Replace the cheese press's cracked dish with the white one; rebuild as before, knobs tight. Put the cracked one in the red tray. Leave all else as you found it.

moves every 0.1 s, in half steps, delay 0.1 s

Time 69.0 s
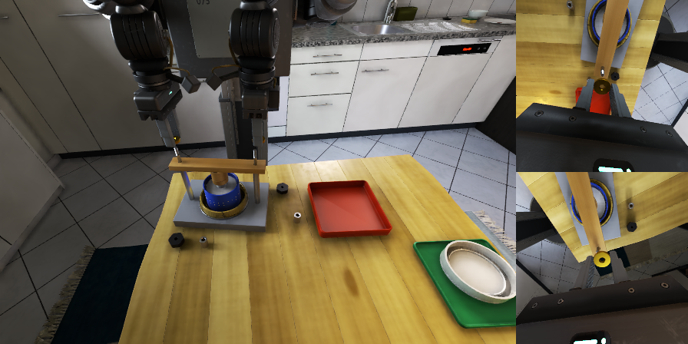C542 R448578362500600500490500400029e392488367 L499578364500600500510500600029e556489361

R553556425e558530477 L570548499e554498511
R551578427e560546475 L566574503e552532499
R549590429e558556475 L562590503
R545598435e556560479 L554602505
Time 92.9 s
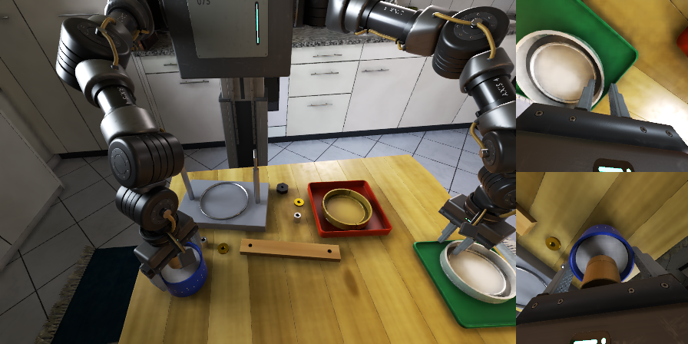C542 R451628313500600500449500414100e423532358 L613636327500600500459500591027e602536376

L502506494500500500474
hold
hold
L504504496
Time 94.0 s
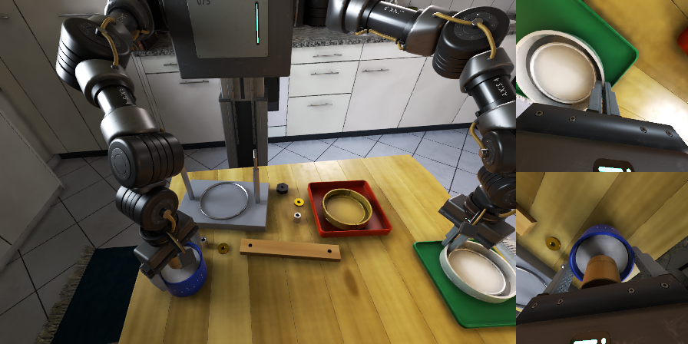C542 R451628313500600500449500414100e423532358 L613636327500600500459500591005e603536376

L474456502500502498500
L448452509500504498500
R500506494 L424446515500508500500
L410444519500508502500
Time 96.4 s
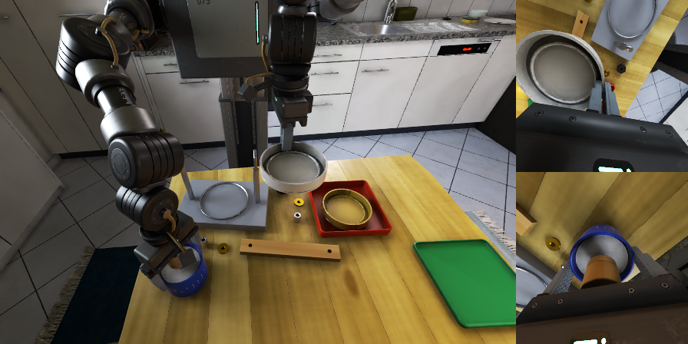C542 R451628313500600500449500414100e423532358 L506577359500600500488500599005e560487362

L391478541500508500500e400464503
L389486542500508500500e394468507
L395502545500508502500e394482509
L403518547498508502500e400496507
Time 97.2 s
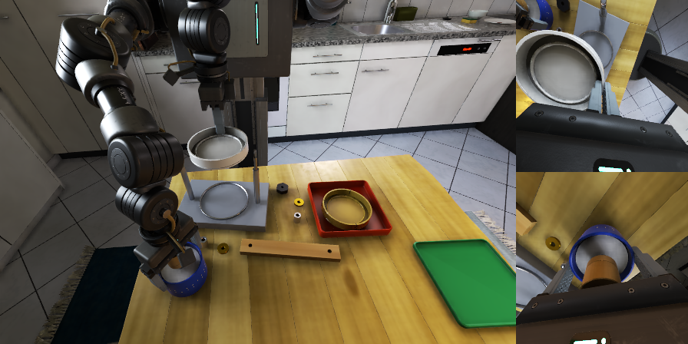C542 R450628313500600500449500414100e423532358 L471582377501600501499499600005e524492361

L494612520500508502500e458568489
L502616514500508502500e466586490
L506618508498508500500e476594488
L508614504498508500500e478592494
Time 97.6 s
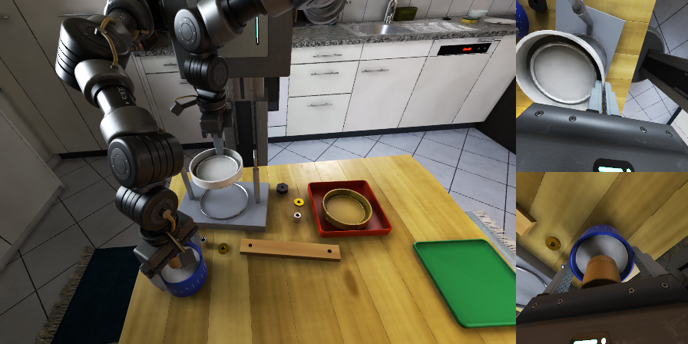C542 R450628313500600500449500414100e423532358 L469604381500600501505499600005e519510358

L506598500498506500500e478568500
L504580500498506500500
L502554498
L500538500
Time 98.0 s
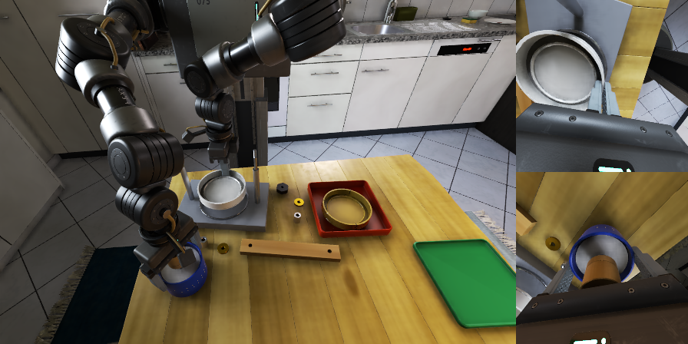C542 R451628313500600500449500414100e423532358 L470621382500600500509500600005e518522357

L500520498500500500500
hold
hold
L500500498498500500500
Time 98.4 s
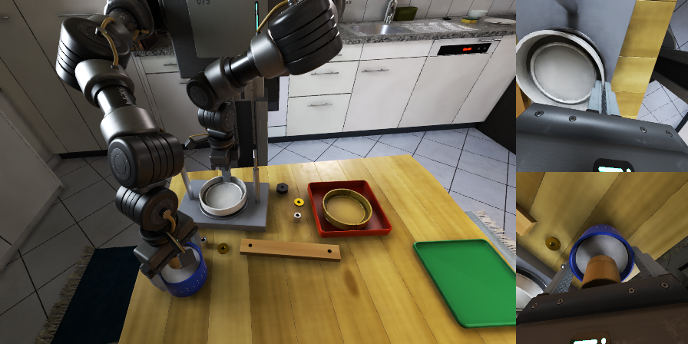C542 R451628313500600500449500414100e423532358 L471626382500600501510499600005e518526357

hold
hold
hold
L498510496
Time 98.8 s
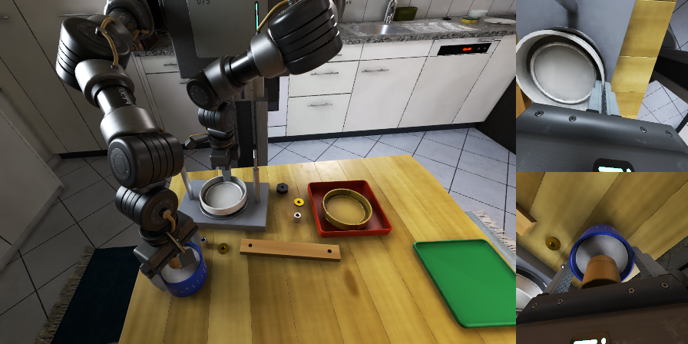C542 R451628313500600500449500414100e423532358 L471625382500600500510500600005e518526357

L498518496
L498524498
L500522498
hold
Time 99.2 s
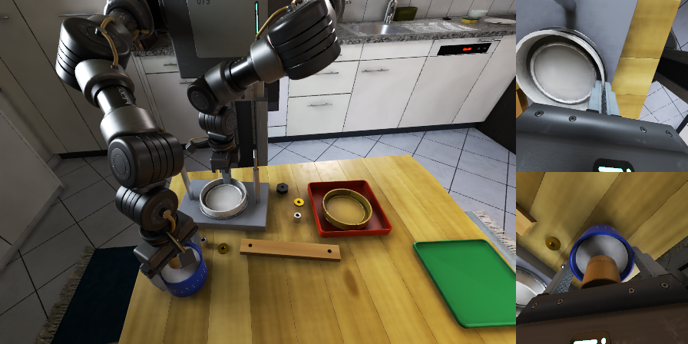C542 R451628313500600500449500414100e423532358 L470629382500600500510500600005e517528357

hold
hold
L498506498500500500514
hold
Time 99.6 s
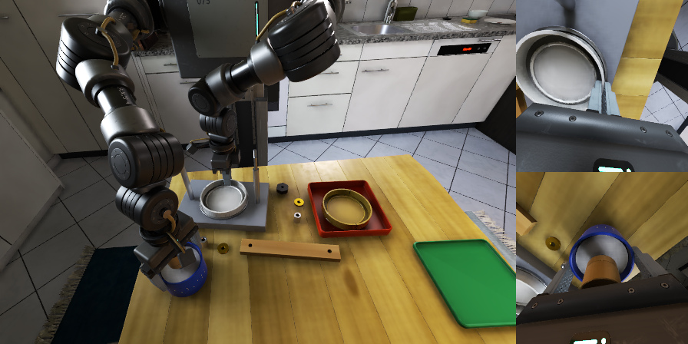C542 R451628313500600500449500414100e423532358 L471629382500600500510500600005e517529357

hold
hold
L500500496
L500484496
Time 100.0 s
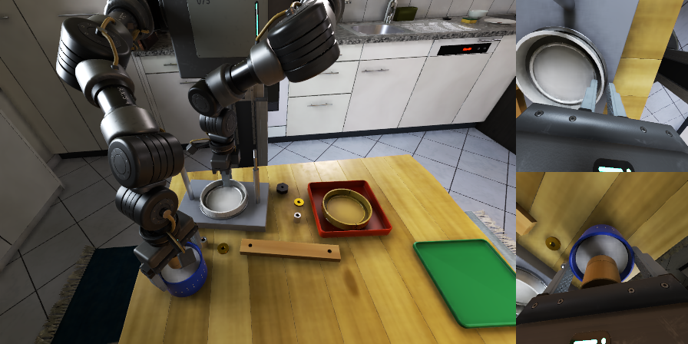C542 R451628313500600500449500414100e423532358 L470629382500600500510500600019e517529357

L500464494
L500438478
L505420460e514416498
L511414436
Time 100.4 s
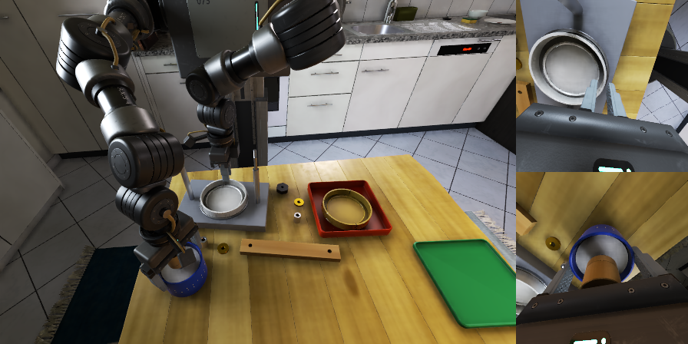C542 R451628313500600500449500414100e423532358 L471618378500600499510501600019e520520357

L517418422502500498540
L525432410
L535444402
L547464401
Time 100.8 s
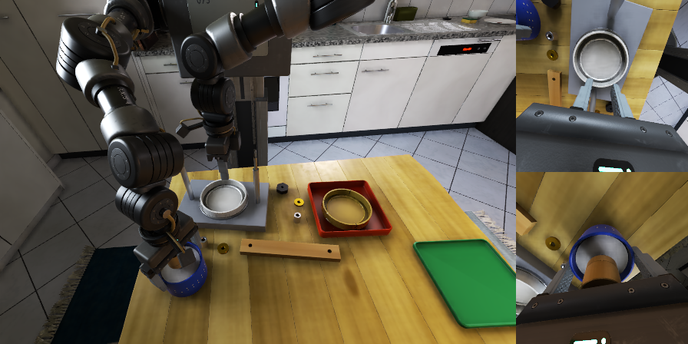C542 R450628313500600500449500414100e423532358 L476603362500600500510500600049e529507356

R502504494 L557480401
R502490494 L567500403e560478501
R502474496 L573518409
R504450504 L581538417
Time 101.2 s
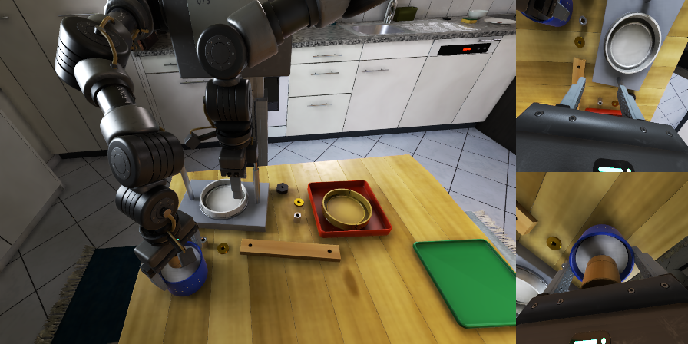C542 R451627313500600500449500414100e423532358 L486601346500600501510499600059e538505356

R510436520 L581552429
R515428542 L585566441
R523430564e436420501 L581574451
R527438582e442424505 L579582459
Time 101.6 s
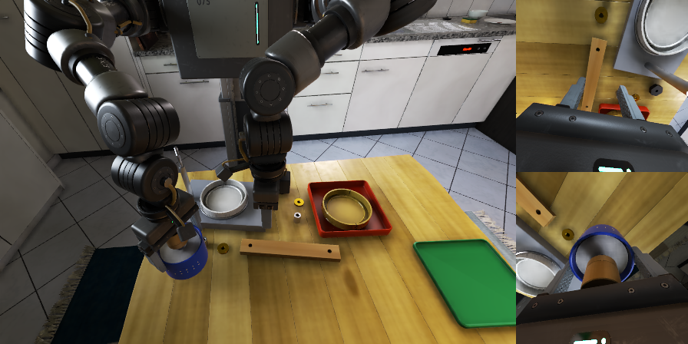C542 R453613321500600500449500414100e414519357 L505613332500600501510499600059e550513355

R531448590 L572586467
R533462596 L564584477e542534503
R537470599 L546572483e532528502
R537482601 L526552490e526522504
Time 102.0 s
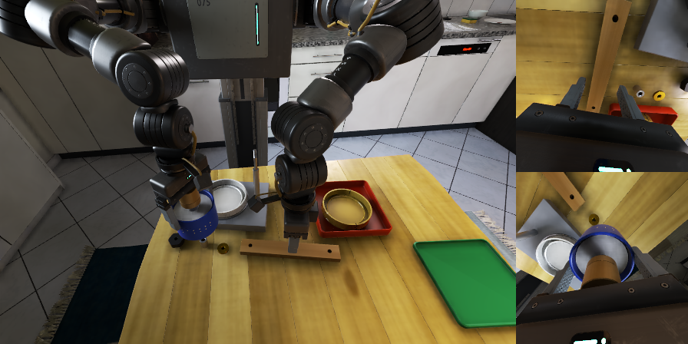C542 R459604340500600499449500414100e408511358 L517628327500600501510499600059e555523355

R539494603 L510536494e526516504
R537508599 L502518496
R535524590 L500510498
R529530566
